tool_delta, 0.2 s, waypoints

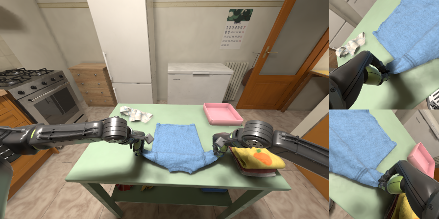R 241 454 289, 4 99 -14, -21 15 97, 0, tips 17 40 125, 23 51 126, 8 52 126, -12 47 121, -28 49 109. L -116 454 301, -4 99 -15, -24 -16 -96, 0, tips 16 -38 125, 22 -51 126, 7 -50 126, -13 -47 122, -28 -49 109. Base. Camera 1308, 0 58 81, 100 0 0

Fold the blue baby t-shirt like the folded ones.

R501501511501500500501t504542475i495475487m497488493r500501500l500500500 L500499512499499500500t505456475i496525487m497513493r500500500l500500500
